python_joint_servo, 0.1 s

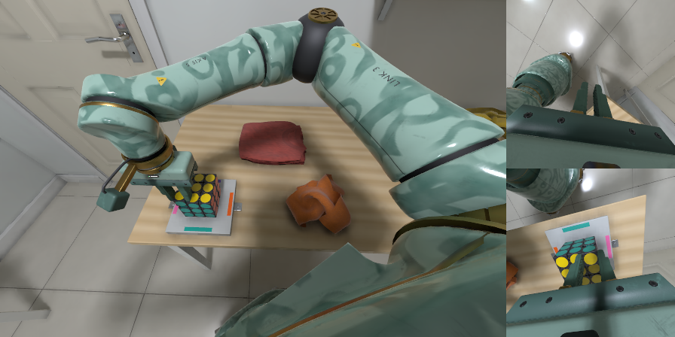R joints 116 11 -97 104 -112 99 -87, 446 13 114, 0 0 -100, 53 85 0, 26. L joints 91 75 -52 136 159 -140 22, 373 311 182, -1 0 -100, 100 -8 -1, 12. Torso joints 185. Base. Head -30 52. Camera 203 -37 449, 53 -31 -79, -50 -87 0
right.servo_j([2.030, 0.199, -1.692, 1.820, -1.951, 1.734, -1.517])
right.gripper.move(0.026)
left.servo_j([1.587, 1.308, -0.915, 2.374, 2.769, -2.444, 0.378])
left.gripper.move(0.012)
torso.move(0.185)
base.move(0.000, 0.000, 0.000)
head.move(-0.522, 0.909)

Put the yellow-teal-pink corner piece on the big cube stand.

right.servo_j([2.031, 0.201, -1.692, 1.822, -1.950, 1.734, -1.518])
right.gripper.move(0.041)
